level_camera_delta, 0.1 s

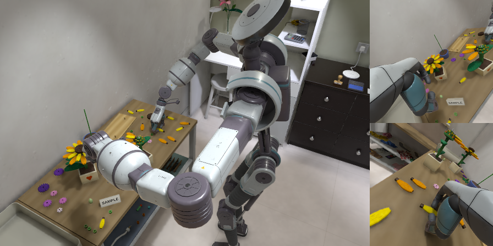R -172 1272 1442, -1 100 -3, -53 -3 -85, 8, tips 24 37 133, 26 76 135, 9 54 88. L -378 968 867, 0 100 0, 68 0 -74, 14, tips 24 -34 133, 26 -82 135, 9 -54 93. Base. Camera 1271, 0 64 77, 100 0 0

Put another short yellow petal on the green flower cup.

R500497500500500500499t500501500i500499500m500500500 L500500500t500500500i500500500m500500500 B500500500
